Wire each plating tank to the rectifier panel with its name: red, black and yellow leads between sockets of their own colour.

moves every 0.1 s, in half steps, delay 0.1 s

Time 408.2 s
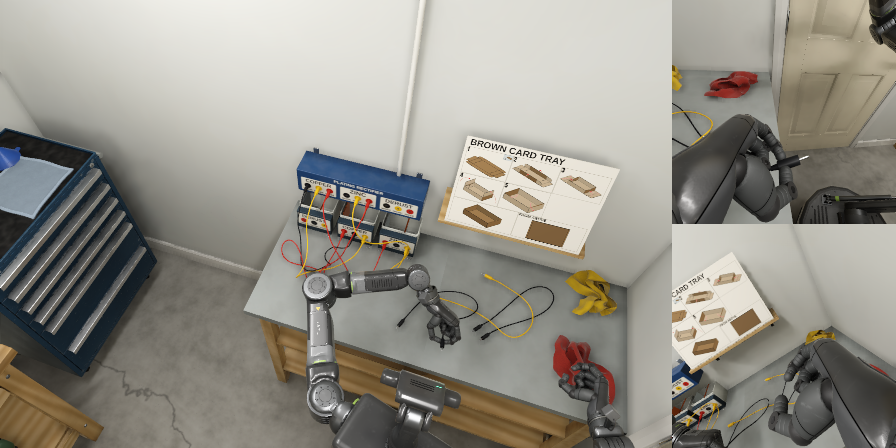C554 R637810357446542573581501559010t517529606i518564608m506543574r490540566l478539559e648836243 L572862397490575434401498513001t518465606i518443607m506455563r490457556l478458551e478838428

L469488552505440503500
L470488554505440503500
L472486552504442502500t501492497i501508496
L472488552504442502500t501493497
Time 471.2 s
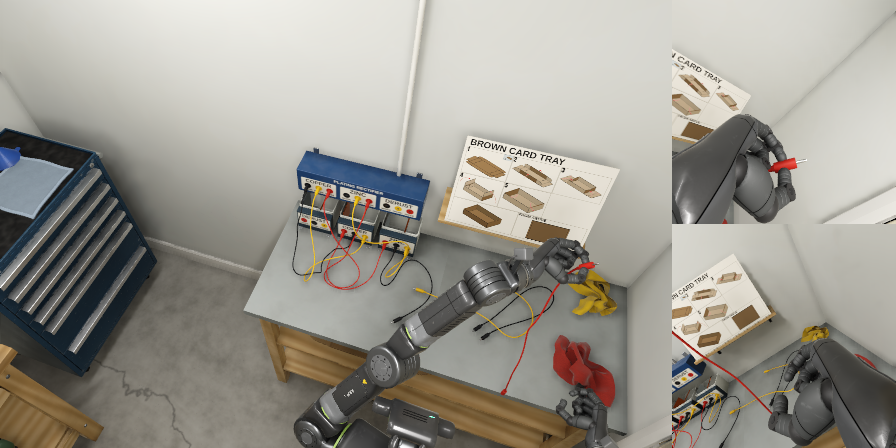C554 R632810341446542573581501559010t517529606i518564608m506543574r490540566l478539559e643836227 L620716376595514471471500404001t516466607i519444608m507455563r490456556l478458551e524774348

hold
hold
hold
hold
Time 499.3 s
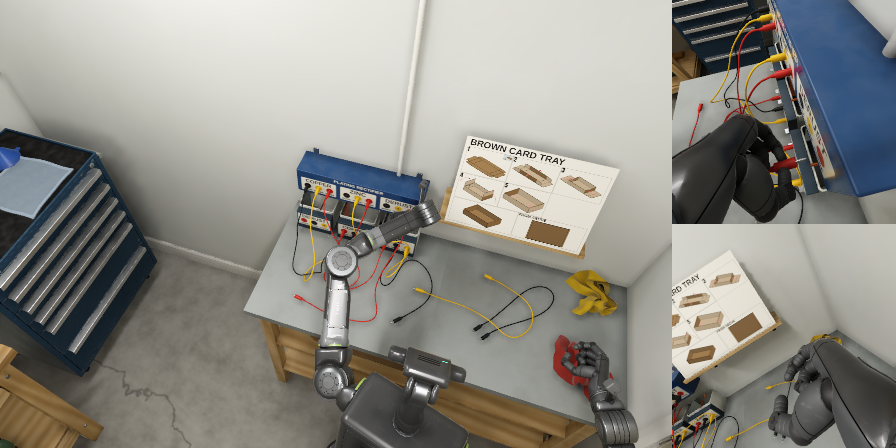C554 R642810371446542573580501559010t517529606i518564608m506543574r490540566l478539559e654836257 L551847498533588535594473481002t516466606i518444608m507454562r490456556l478458551e494808435

L501496510496506501500
L502496514494508503500
L502496514494508503500
L501496516
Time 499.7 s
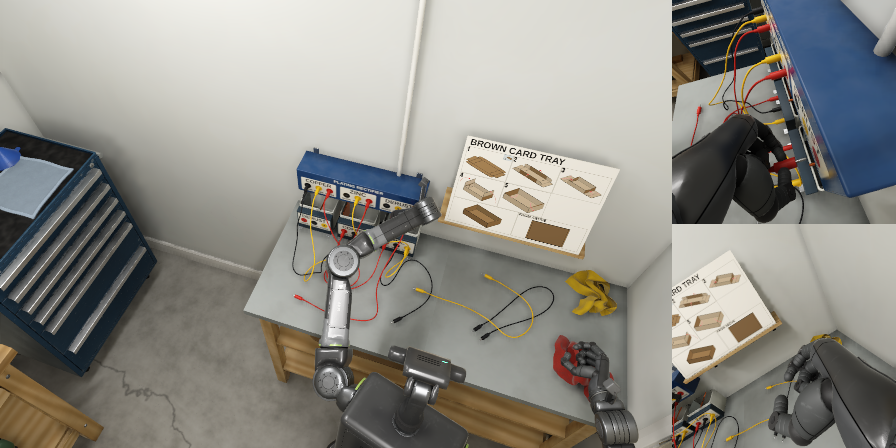C554 R642810371446542573581501559010t517529606i518564608m506543574r490540566l478539559e654836257 L552846500533589532594473479002t516466606i518444608m507454562r490456556l478458551e496808435

L502498514
L502496511
L501496510
L500496506
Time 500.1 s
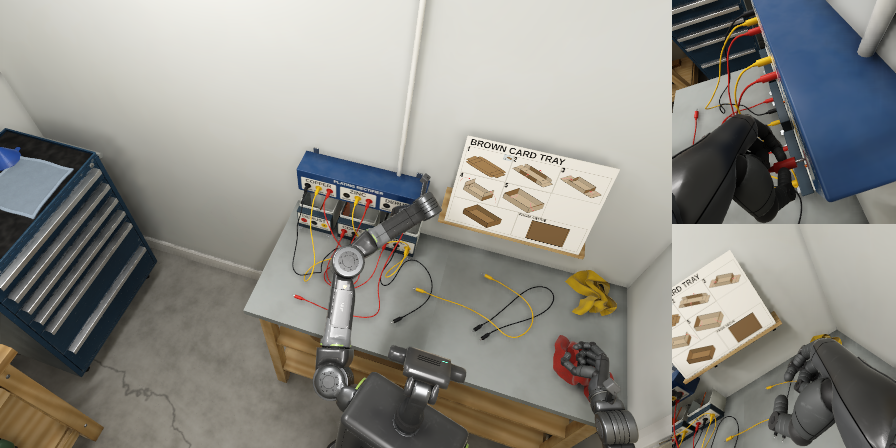C554 R642810371446542573580501559010t517529606i518564608m506543574r490540566l478539559e654836257 L553846503533590530594473477002t516466606i518444608m507454562r490456556l478458551e499809435

hold
Lt501491496i502510494m500501501
Lt502489495i503511493
Lt502488494i503513492
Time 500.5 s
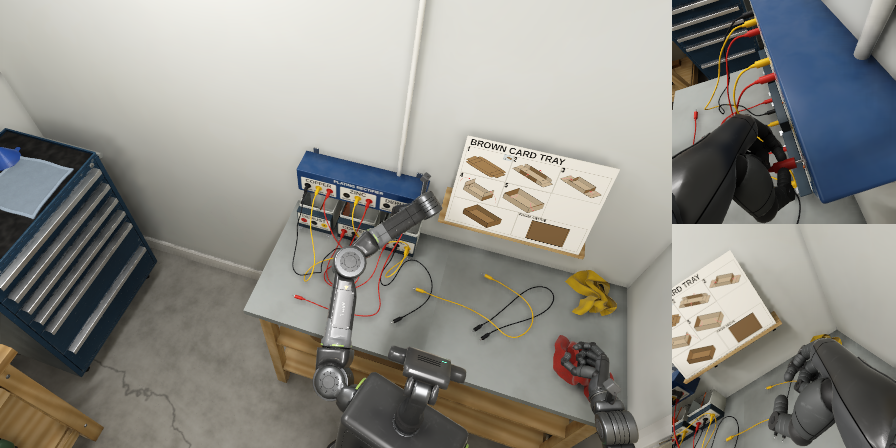C554 R642810370446542573580501559010t517529606i518564608m506543574r490540566l478539559e654836257 L553846503533590530594473477001t515465606i518444608m507455562r490456556l478458551e500809435

Lt502486493i502514490
Lt503485492i501515490
Lt503486493i502514491
Lt503485492i502515490
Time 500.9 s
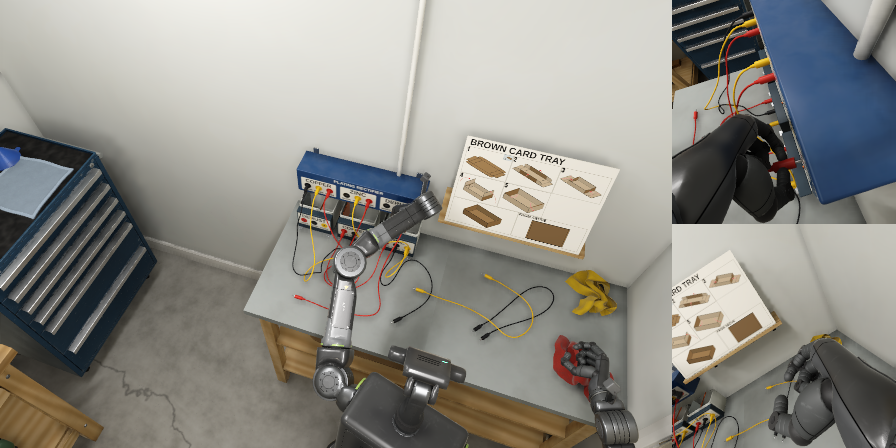C554 R642810371446542573580501559010t517529606i518564608m506543574r490540566l478539559e654836257 L553846503533590530594473477000t515465606i520444608m507455563r490456556l478458551e501809435

Lt502490495i502511493m500499499
hold
Lt502489494i501512492
L500496500t503486492i501514490
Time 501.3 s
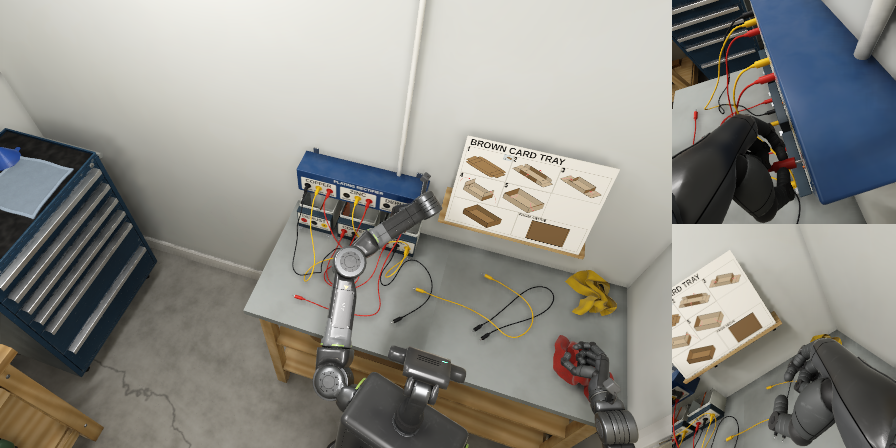C554 R642810371446542573580501559010t517529606i518564608m506543574r490540566l478539559e654836257 L553846503533590530594473477001t515465606i521444608m507455562r490456556l478458551e500809435

L503494500t504483491i501516489m500500501
L503492503t504481489i501518487
L503494506t505479487i504521484
L501496510t505477485i505522482
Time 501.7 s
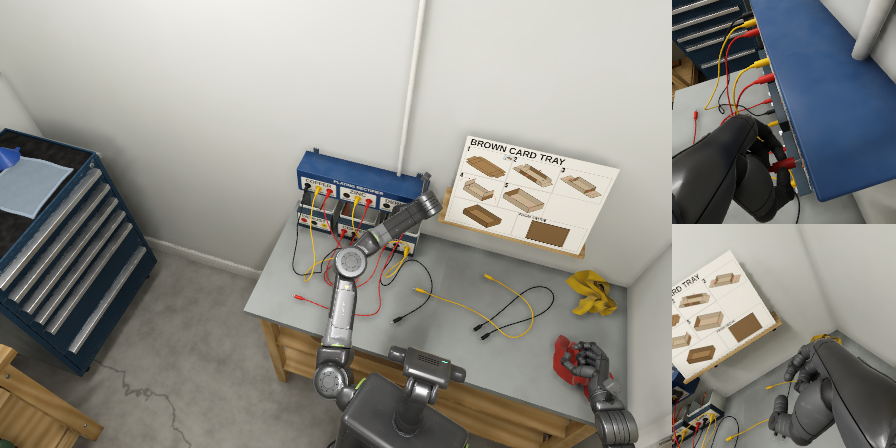C554 R642810371446542573581501559010t517529606i518564608m506543574r490540566l478539559e654836257 L553845504533590530594473477001t515465606i519444608m507454563r490456556l478458551e501809435

L504498513
L503496516
L503498519
L505498520
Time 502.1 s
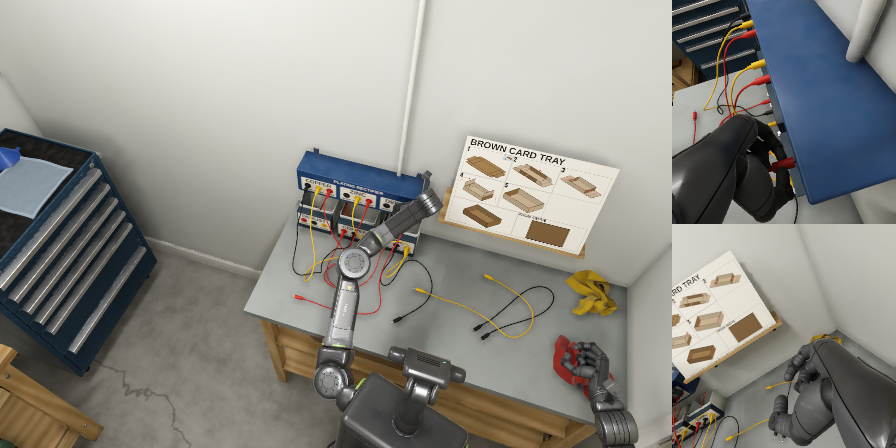C554 R642810370446542573580501559010t517529606i518564608m506543574r490540566l478539559e654836257 L554845505533590530594473477000t514464606i519444608m507454563r490456556l478458551e504810435

L503498519
L503498519t507477485i505522484
hold
hold
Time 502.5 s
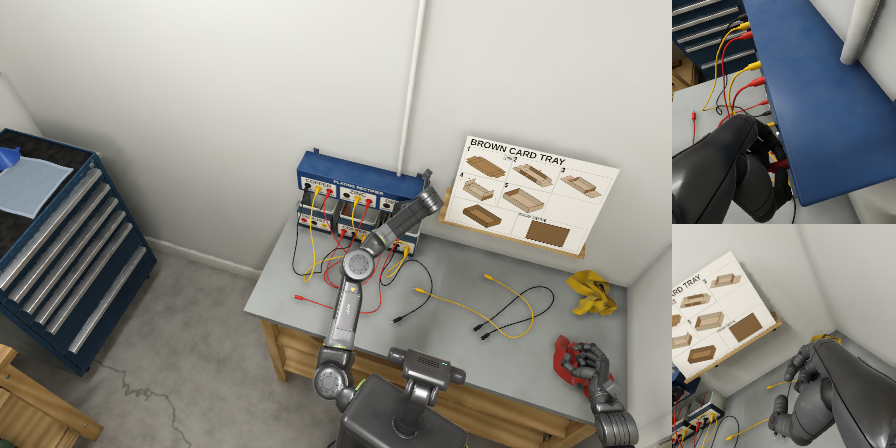C554 R642810370446542573580500559010t517529606i518564608m506543574r490540566l478539559e654836257 L554845506533590530594473478000t512464605i519443608m507454563r490456556l478458551e507811434

hold
L499500511
L498500504
L497500500
L497500497
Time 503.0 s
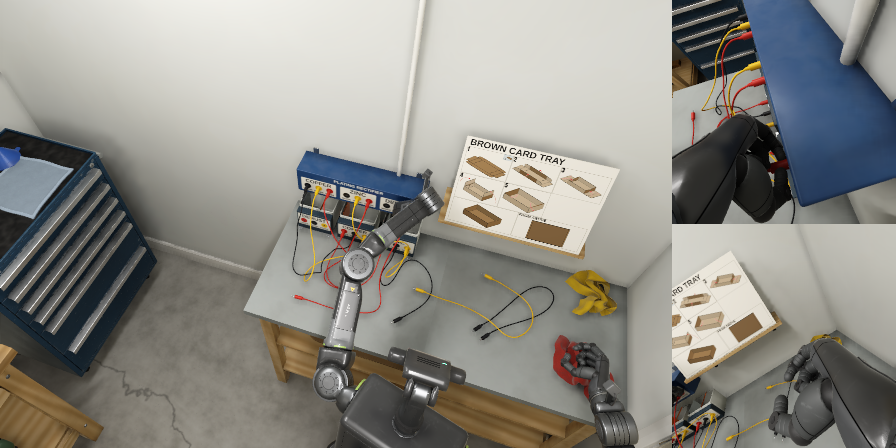C554 R642810370446542573580500559010t517529606i518564608m506543574r490540566l478539559e654836257 L554845506533589530594473477000t512464605i518443609m507454563r490456556l478458551e506811434

L497498497
hold
L497498500
hold
hold
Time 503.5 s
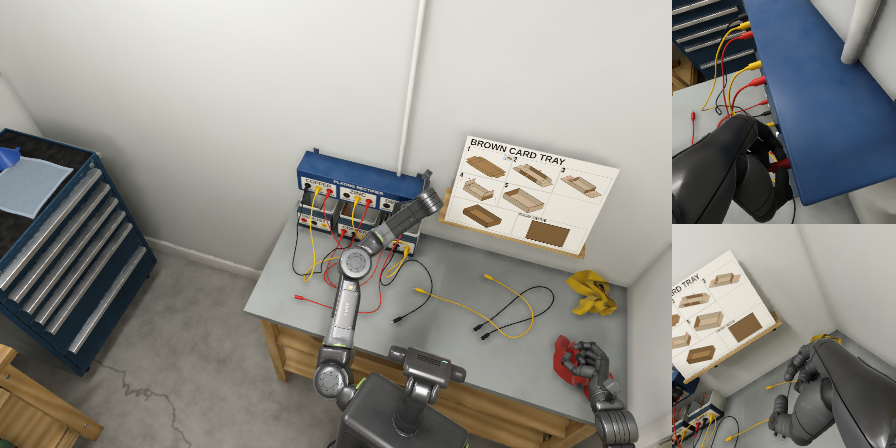C554 R643810371446542573581501559010t517529606i518564608m506543574r490540566l478539559e654836257 L554845506533590530594473477000t514464606i518443608m507454563r490456556l478458551e504810435

Lt504488493i503512492
Lt499500500i500501500
Lt500501500i500499500
Lt500502500i500498500
hold
Lt500503500i500498500
Lt502507500i499493499m500501504r500502504l500501503
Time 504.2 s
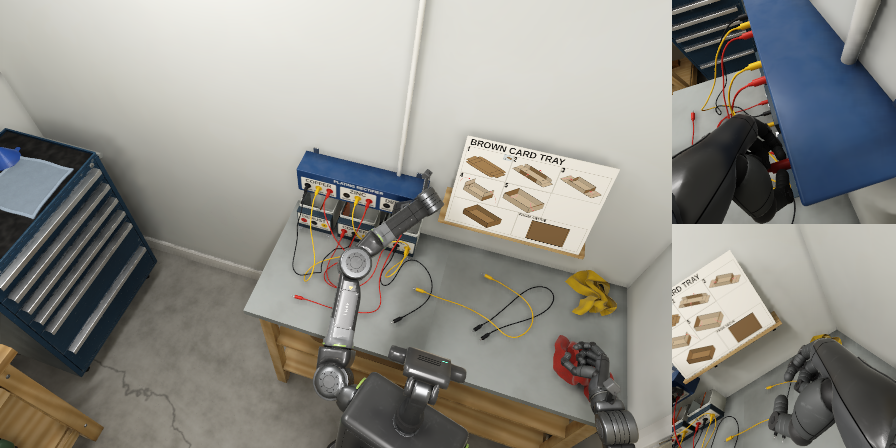C554 R643810371446542573580501559010t517529606i518564608m506543574r490540566l478539559e654836257 L554845506533590530594473477004t513466606i518441609m507454563r490456556l478458551e504810435

Lt503507501i499492499m500502507r500501504
Lt503502500i499496499m500502507r500501504l501502506
Lt503499500m500501507r500503504l500501504
L495494497r500503504l500500503
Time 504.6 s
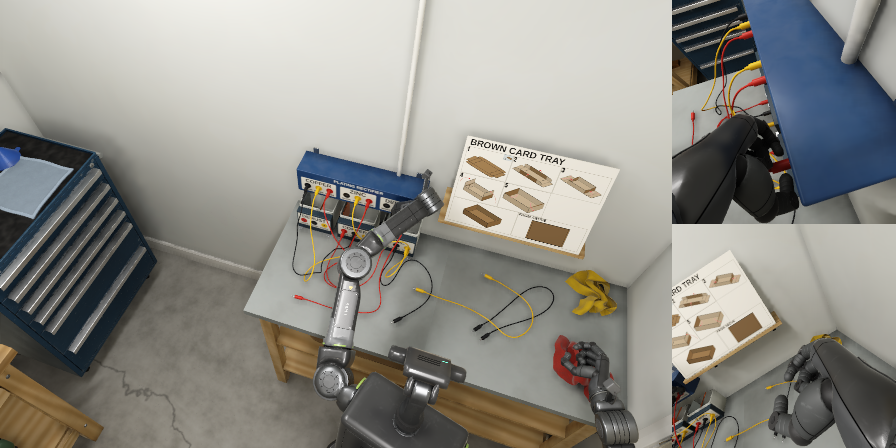C554 R642810371446542573580501559010t517529606i518564608m506543574r490540566l478539559e654837257 L554845506533590530594473477012t516472606i517434608m507457570r490458560l479460555e504810435

L492488494t501499500i500501500r500501504l500500502
L489478488m499500502r500499503
L484470479r500500502
L481468464r500500502l500500501e465474494
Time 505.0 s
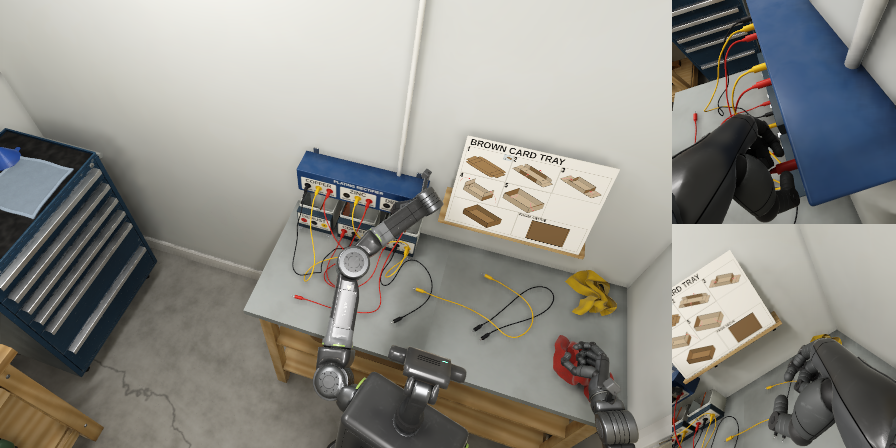C554 R642810371446542573580501559010t517529606i518564608m506543574r490540566l478539559e654837257 L553843505533590530594473477010t517471606i518435608m506457574r490460565l478460558e503809434

L476474441e442472493
L472478421e428476492
L470480406l501501501e426470486
L472482406e436460477
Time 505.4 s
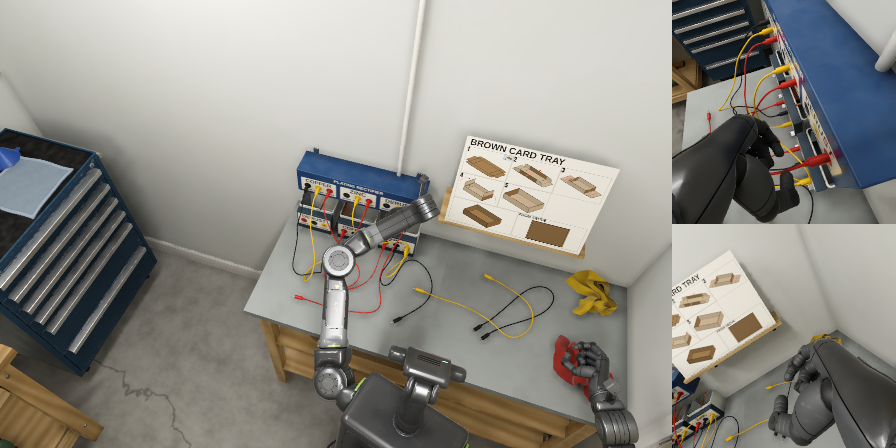C554 R642810371446542573580501559010t517529606i518564608m506543574r490540566l478539559e654837257 L549838493533589530594473477010t517471606i518435608m506457574r490460566l478460559e493804433

L475484415e449454470
L480488432e463468477
L484492452
L490494471
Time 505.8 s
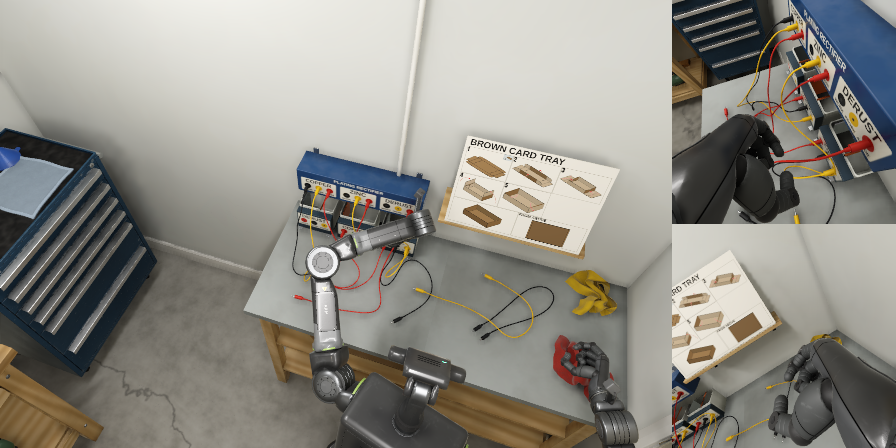C554 R642810370446542573580501559010t517529606i518564608m506543574r490540566l478539559e654837257 L544835478533589530594473477010t517471606i518435608m506457574r490460566l479461559e482797429

hold
L497498497
hold
hold
L496496496503508500500
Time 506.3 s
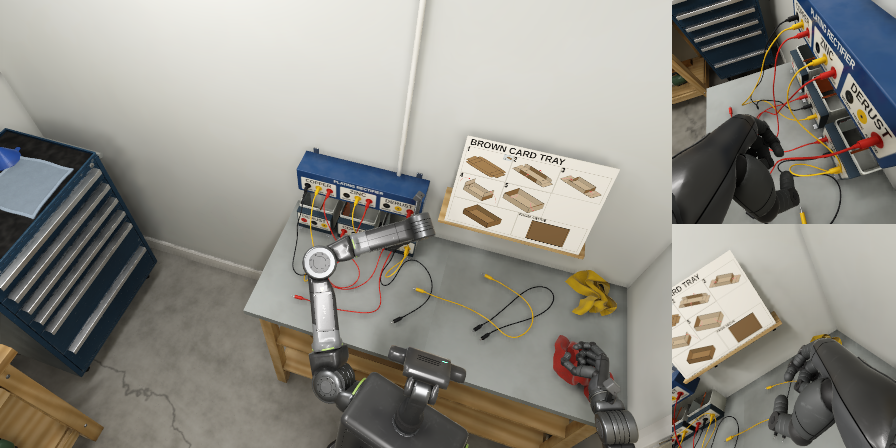C554 R642810371446542573580501559010t517529606i518564608m506543574r490540566l478539559e654837257 L544835475533590530594473477010t517471606i518435608m506457574r490460566l479461559e480796428

L495492491506516500500
L491488487510528499500
L490484482513540499500
L487480477516550497500
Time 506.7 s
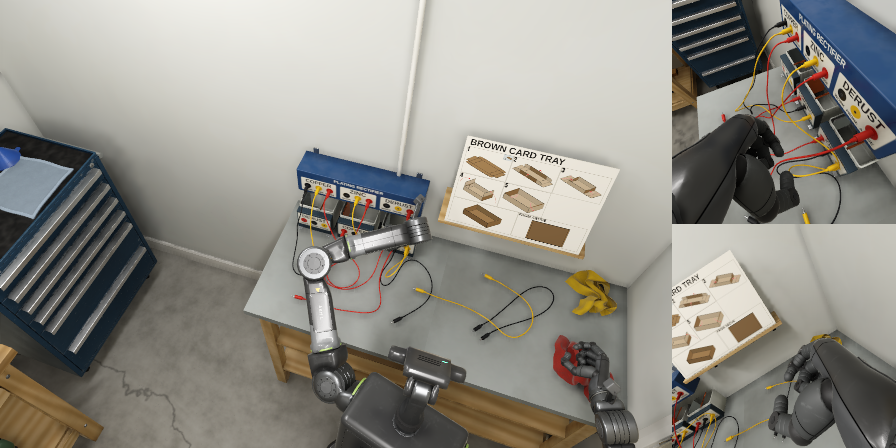C554 R643810371446542573580501559010t517529606i518564608m506543574r490540566l478539559e654836257 L543834474537588529590474464010t517471606i518435608m506457574r490460566l479461559e476797428

L487478474517556495500e424514485
L486476472519558494500e417522483
L484478474517560492500e417532483
L486478475516560491500
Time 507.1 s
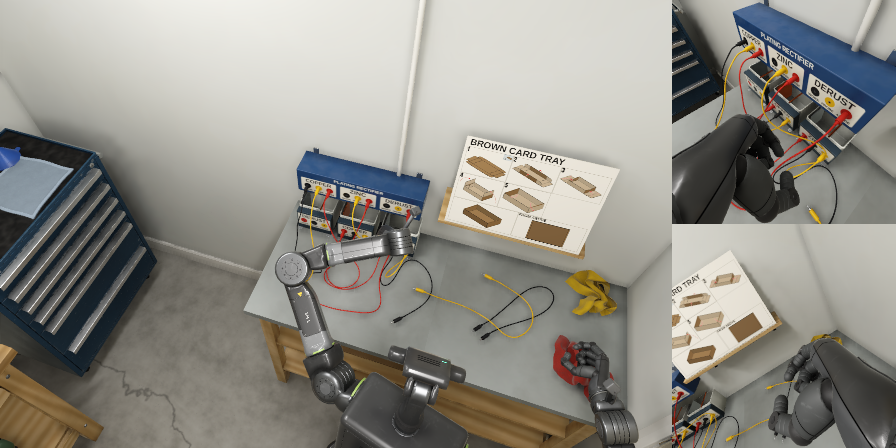C554 R642810371446542573580501559010t517529606i518564608m506543574r490540566l478539559e654836257 L542830468549584523569478431010t517471606i518435608m506457574r490460566l479461559e462799425

L487478474516560488500
L487476471516558485500
L485474468517558482500
L484470464515556478500
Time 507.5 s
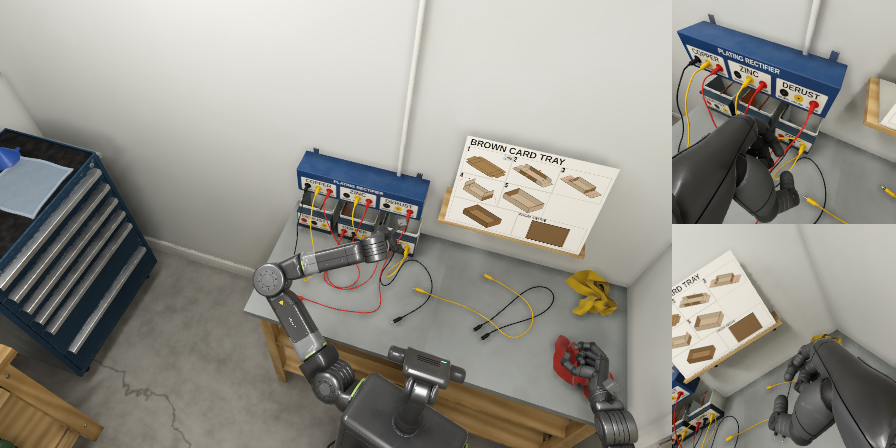C554 R642810371446542573580501559010t517529606i518564608m506543574r490540566l478539559e654836257 L540825463563577509534483408010t517471606i518435608m506457574r490460566l479461559e447809422

L484468461514554474500
L481462452514550468500
L479456446513546461500
L478454442511538458500
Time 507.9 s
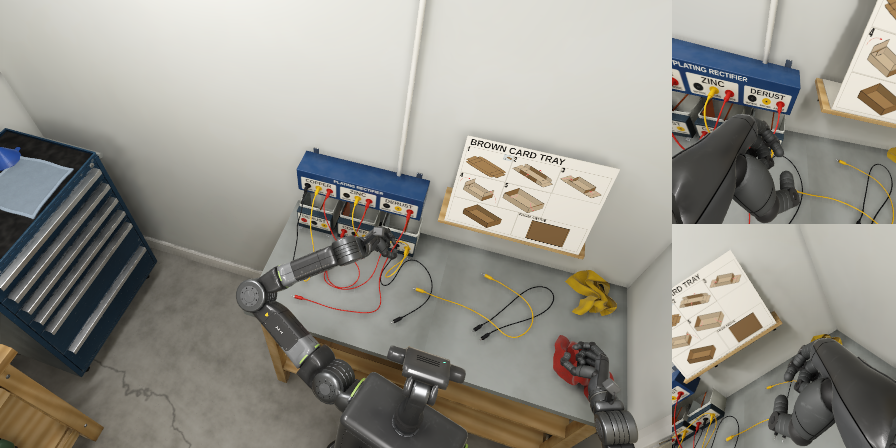C554 R642810371446542573580501559010t517529606i518564608m506543574r490540566l478539559e654836257 L537818454576564492497490401010t517471606i518435608m506457574r490460566l479461559e434822417

L480458448509528459500
L485468460506518471500
L492478473503512479500
L496488487501508489500
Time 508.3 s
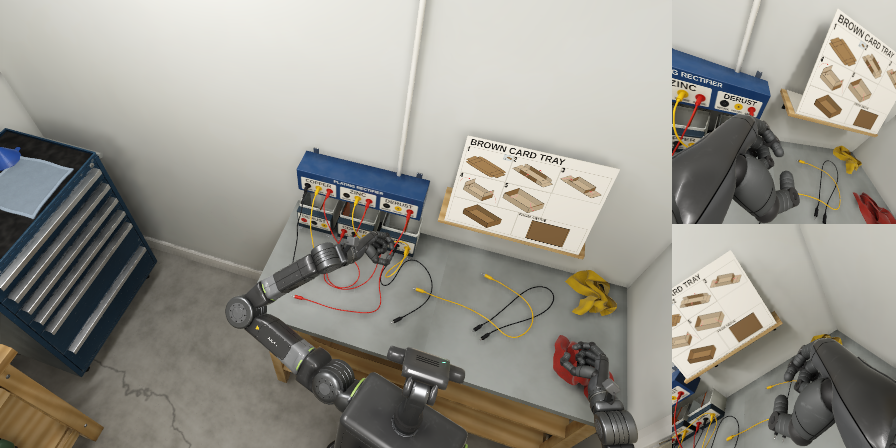C554 R642810370446542573580500559010t517529606i518564608m506543574r490540566l478539559e654836257 L534810444587545480479499402010t517471606i518435608m506457574r490460566l479461559e425834410

hold
hold
hold
hold
hold
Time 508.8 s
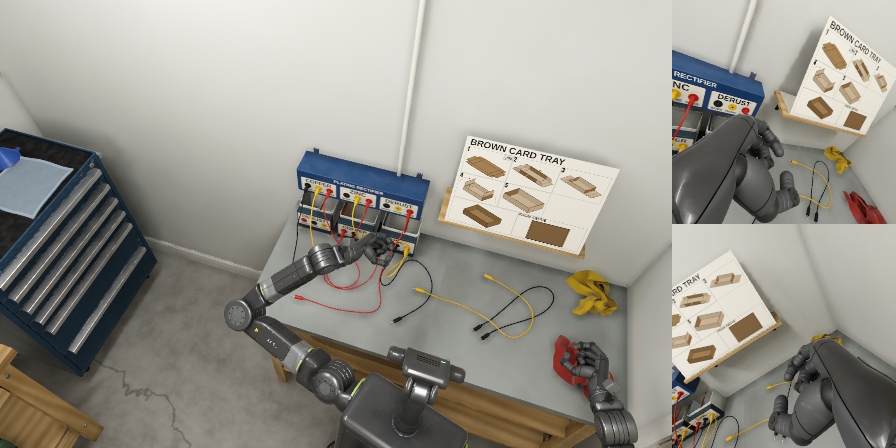C554 R642810370446542573580500559010t517529606i518564608m506543574r490540566l478539559e654836257 L534809443588542478476500403010t517471606i518435608m506457574r490460566l479461559e424836409

L503500500
hold
L503500500
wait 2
B500502501
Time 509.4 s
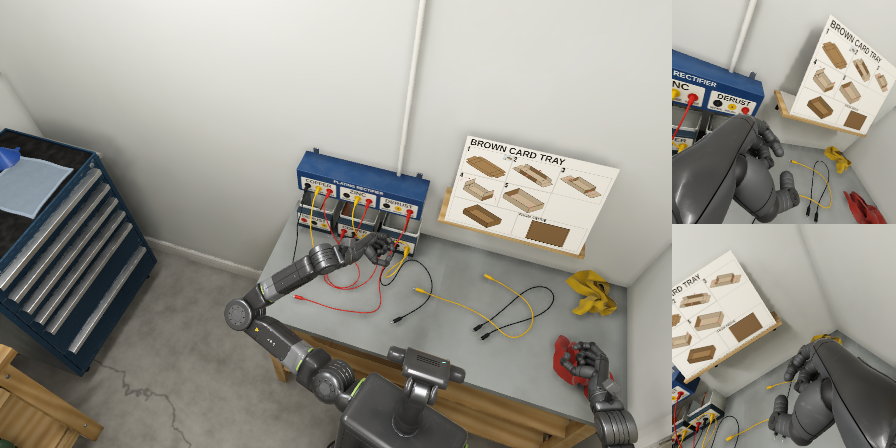C554 R642810370446542573580500559010t517529606i518564608m506543574r490540566l478539559e654836257 L534810443588542478476500403010t517471606i518435608m506457574r490460566l479461559e425836409

B500509504
B500519508
B500530512
B499539516
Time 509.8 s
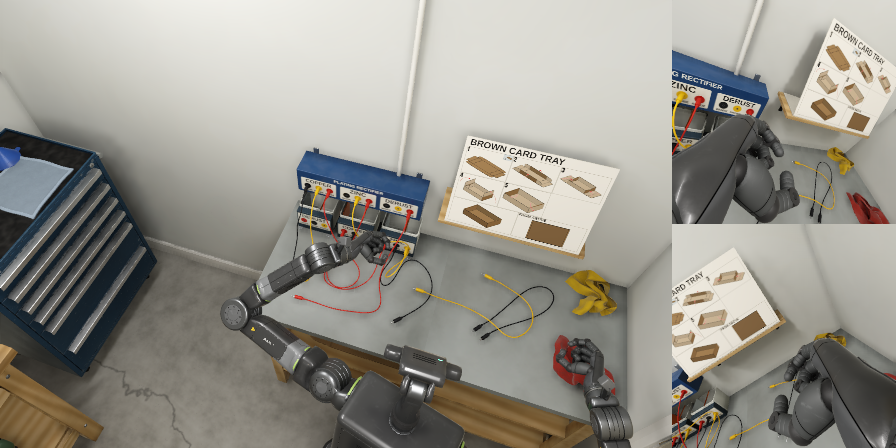C554 R638810374445542572580501561010t517529606i518564608m506543574r490540566l478539559e651836260 L529809445588543480477500403010t517471606i518435608m506457574r490460566l479461559e421836410

B499548520
B498555523
B498560525
B498563527
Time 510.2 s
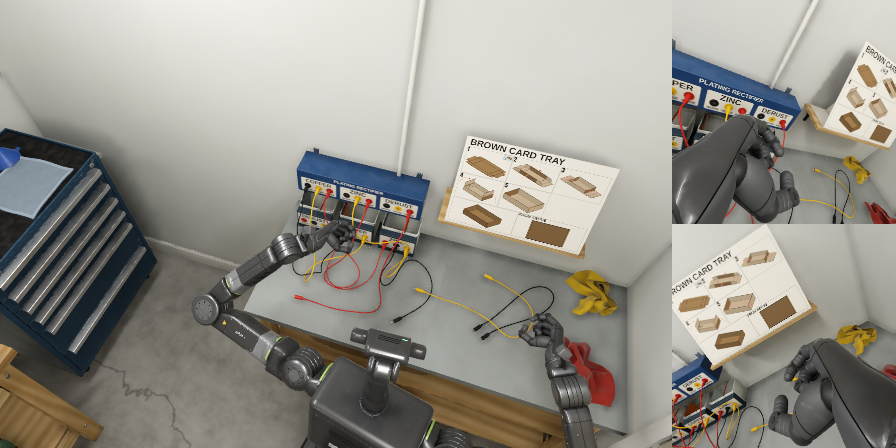C554 R616810392441542569576501565010t517529606i518564608m506543574r490540566l478539559e638836277 L503810456589542485484500401010t517471606i518435608m506457574r490460566l479461559e399836414

B498566528
B498567529
B498566528
B498565527
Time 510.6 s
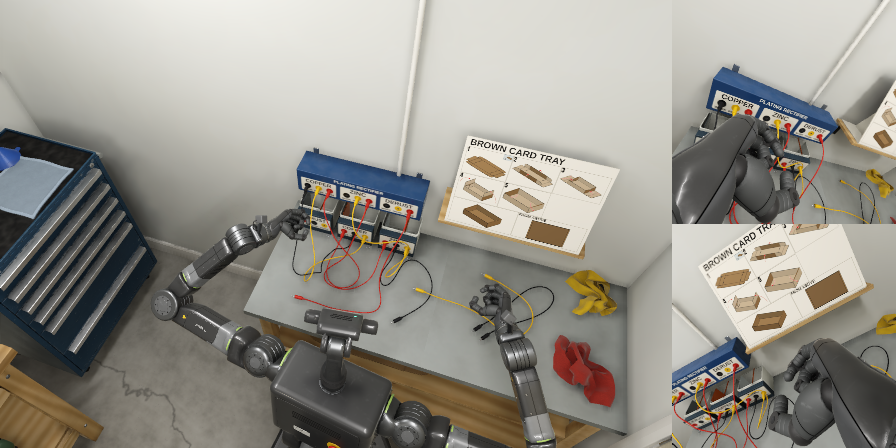C554 R585810414435542563570501571010t517529606i518564608m506543574r490540566l478539559e618836300 L467810468590542492492500400010t517471606i518435608m506457574r490460566l479461559e369836417

B498559525
B499554523
B499547520
B499539516
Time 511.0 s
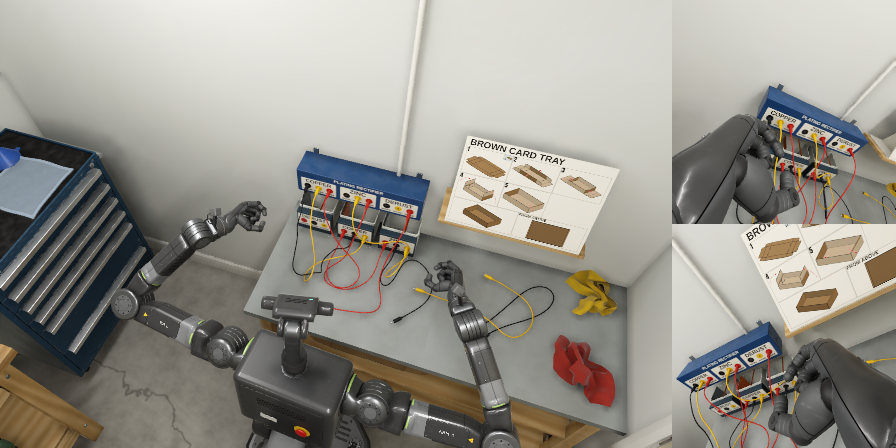C554 R556810430431542559565500576010t517529606i518564608m506543574r490540566l478539559e597836320 L435810476591542499499500400010t517471606i518435608m506457574r490460566l479461559e339836418

B499529513
B500520509
B500510504
hold
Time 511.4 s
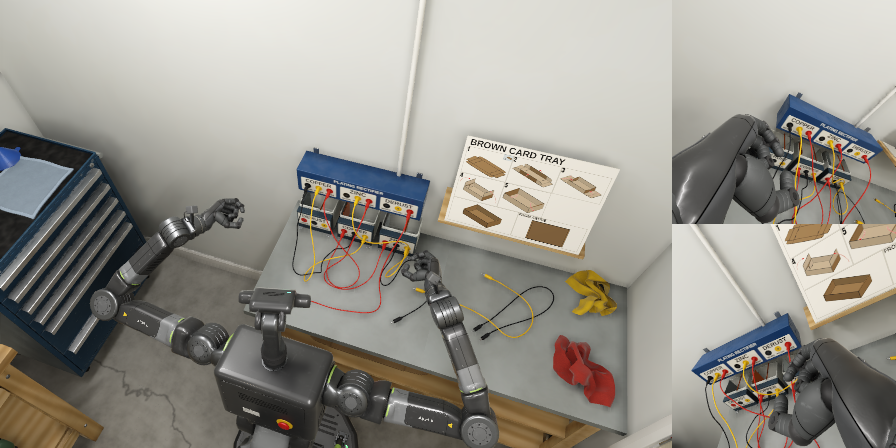C554 R543810437429542556562500578010t517529606i518564608m506543574r490540566l478539559e585837330 L420810478591542502502500400010t517471606i518435608m506457574r490460566l479461559e324835417

hold
hold
hold
hold
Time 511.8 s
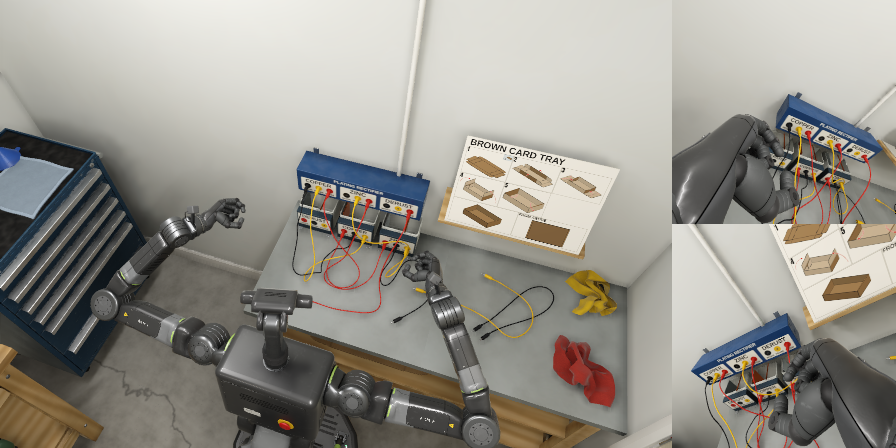C554 R544810437429542556562501578010t517529606i518564608m506543574r490540566l478539559e584836330 L421809478591542502502500400010t517471606i518435608m506457574r490460566l479461559e324836417

hold
hold
hold
R504510504499498499500
R508524509496496496500
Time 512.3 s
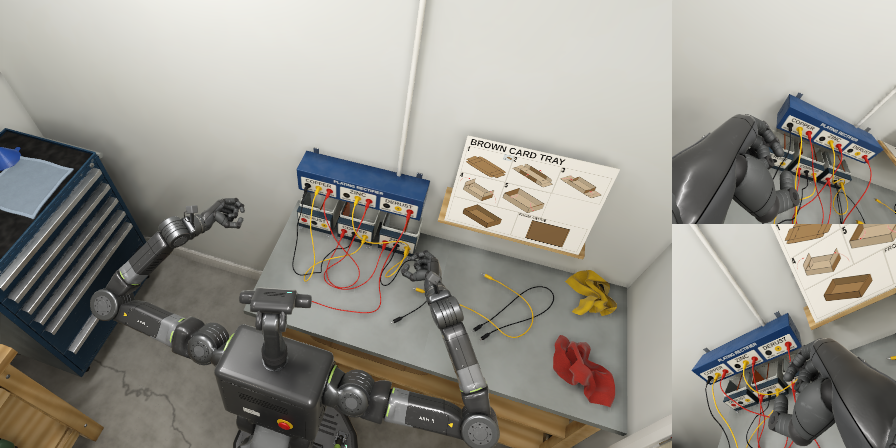C554 R543810437429542556562500578010t517529606i518564608m506543574r490540566l478539559e584836330 L420810478591542502502500400010t517471606i518435608m506457574r490460566l479461559e323836417

R515548516493494490500
R522568521489492485500
R528590528485490481500
R532604533486488478500
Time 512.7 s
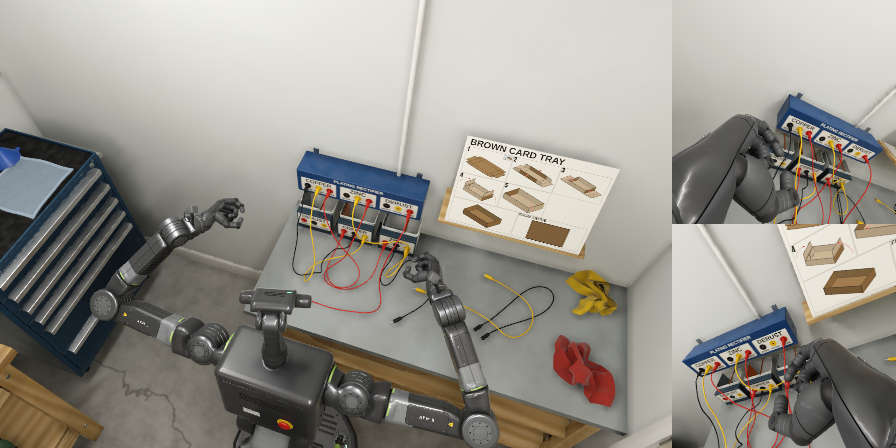C554 R546818439429548552559500581010t517529606i518564608m506543574r490540566l478539559e584837330 L420810478591542502502500400010t517471606i518435608m506457574r490460566l479461559e323836417

R535616536486486475500
R536622537484484474500
R538622539484484474500
R538622539484486474500
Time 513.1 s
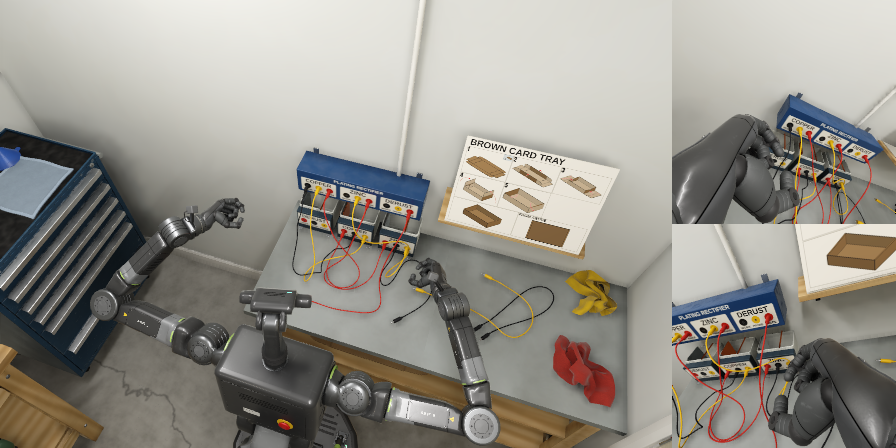C554 R553841446434564539551500586010t517529606i518564608m506543574r490540566l478539559e585837332 L420810478591542502502500400010t517471606i518435608m506457574r490460566l479461559e323836417

R536622537486486472500
R535620536487486471500e508486544
R534618534489486472500e506486548
R531614531490488474500e507488550
